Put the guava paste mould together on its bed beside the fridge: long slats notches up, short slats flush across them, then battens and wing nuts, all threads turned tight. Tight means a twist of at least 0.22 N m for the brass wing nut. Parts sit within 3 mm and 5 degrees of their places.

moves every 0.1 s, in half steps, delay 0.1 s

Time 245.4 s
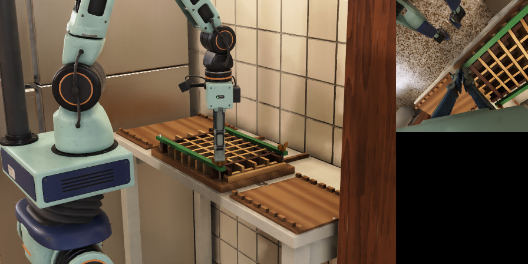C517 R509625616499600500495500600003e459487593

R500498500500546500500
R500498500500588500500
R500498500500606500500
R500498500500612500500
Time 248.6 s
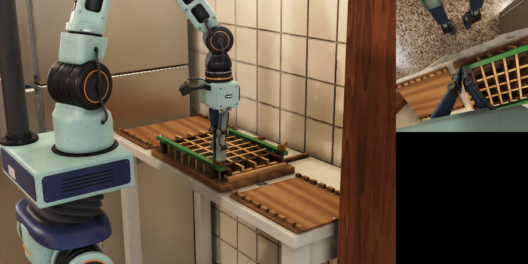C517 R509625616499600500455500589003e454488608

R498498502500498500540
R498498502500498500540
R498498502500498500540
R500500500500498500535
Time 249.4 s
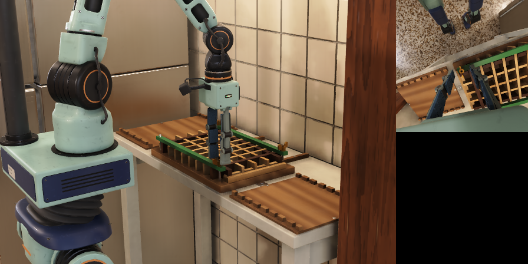C517 R509625616499600500452500588047e454488608

R500500500500412500500
R500500498500392500500
R500500498500390498500
R500500500500388498500
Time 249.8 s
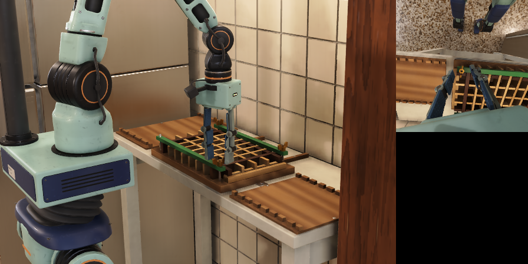C517 R509625616499600499410500543047e454487606

R500500500500388500500
R500500500500388500500
R500500500500390500500
R498498500500390500500
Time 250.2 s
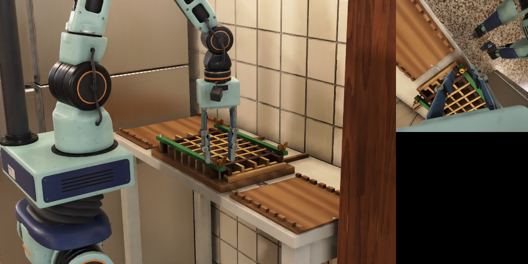C517 R509625616500600500412500452047e455487603

R500498500498390500500
R500500500498390500500
R500500500500388500500
R502500500500388500500
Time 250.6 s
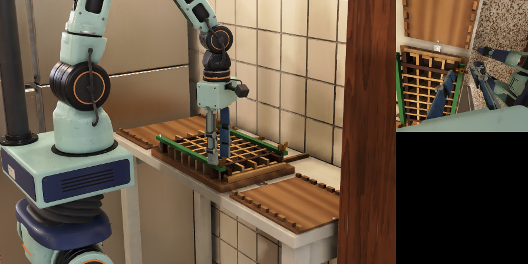C517 R509625616500600500477500403047e455487601

R502500500500388500500
R500500500500388500500
R500500500500390500500
R500500500500390500500
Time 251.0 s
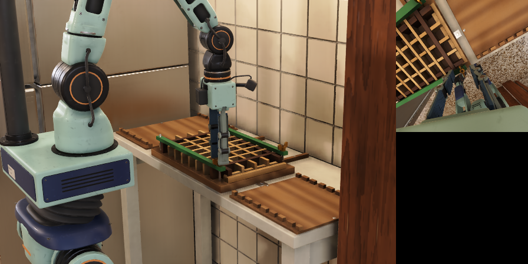C517 R509625616500600500548500412047e456487599

R500500500498390500500
R500500500498388500500
R500500500500388500500
R500500500500388500500
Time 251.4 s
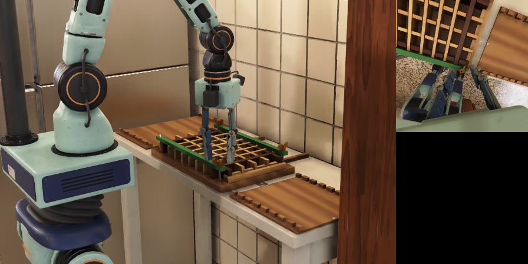C517 R509625616500600500599500488047e457487597

R500500500500390500500
R500500500500388500500
R500500498500388500500
R500500498498388500500
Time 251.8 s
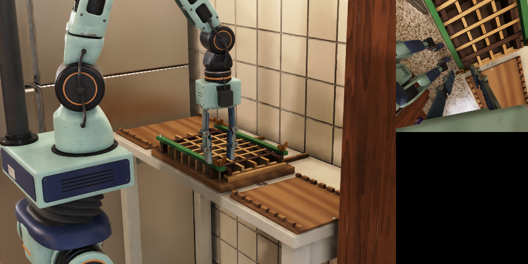C517 R509625616499600501576500565047e458487595

R500500500498390500500
R500500500500390500500
R500500500500398500500
R498500500500436500500
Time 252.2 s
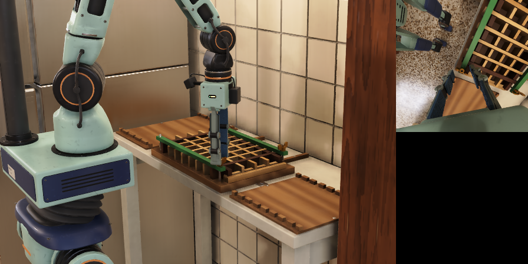C517 R509625616499600500505500600047e459487594

R498500500500476500500
R500500500
hold
hold
R500502500
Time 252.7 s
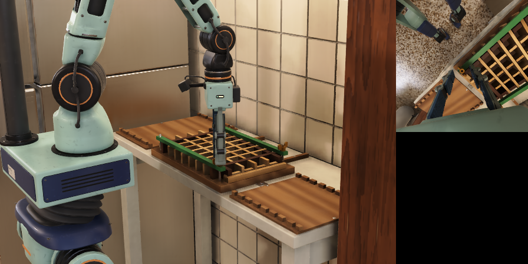C517 R509625616499600500494500600047e459487593

hold
R500502500
hold
hold
R500500500500500500460
